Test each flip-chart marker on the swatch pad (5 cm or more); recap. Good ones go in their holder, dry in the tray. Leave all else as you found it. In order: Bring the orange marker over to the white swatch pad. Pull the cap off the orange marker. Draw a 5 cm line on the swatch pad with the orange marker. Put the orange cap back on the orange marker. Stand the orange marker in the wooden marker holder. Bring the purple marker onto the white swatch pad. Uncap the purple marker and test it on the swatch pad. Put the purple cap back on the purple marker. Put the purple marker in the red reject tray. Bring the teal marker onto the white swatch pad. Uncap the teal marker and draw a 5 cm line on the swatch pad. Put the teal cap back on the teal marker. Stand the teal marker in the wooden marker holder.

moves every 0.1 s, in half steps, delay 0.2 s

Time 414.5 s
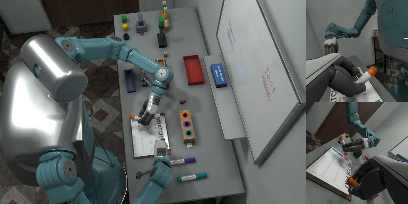C559 R497813377503595531509469595013t515532624i522559625m505560625e452786285 L476813416442578476488521597013t515469625i521440625m504440625e446781492

L509500517494494526500
L504508511496496517500
L501508506
L500502503500500503500
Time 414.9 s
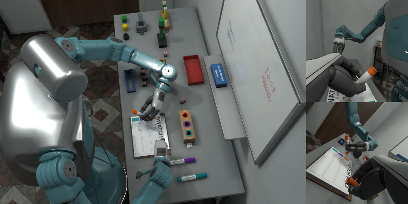C559 R497814377503595530509469595013t515532624i522559625m505560625e452786285 L478811420428562468478523595013t515469625i521440625m504440625e447782490

hold
hold
L501512498498502499500
L502520494496504499500
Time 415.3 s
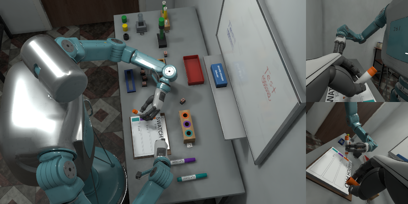C559 R497814377503595530509469595013t515532624i522559625m505560625e452786285 L478812420427560468477523595013t515469625i521440625m504440625e447783490

L504518483
Rt503514496 L505510468
L504504460
L505502455e515500478
